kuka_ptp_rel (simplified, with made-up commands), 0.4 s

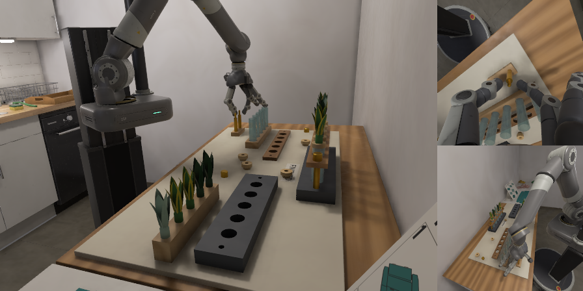R joints -52 31 32 109 -36 54 0, 163 500 112, 0 0 -100, 14 99 0, 28, tips 0 -27 176, 30 121 160, 0 24 178, -30 121 160. Torso joints 811. Camera 1143 -422 380, -74 60 -30, 64 77 -5

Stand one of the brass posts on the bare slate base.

PTP_REL {A1 -0.98, A2 2.21, A3 -1.20, A4 0.47, A5 -0.86, A6 -2.92, A7 2.15}
GRIP(11.7)
SET_thumb({thumb_x 0.0, thumb_y 5.3, thumb_z -0.1})
SET_middle({middle_x 0.0, middle_y -6.6, middle_z 0.0})
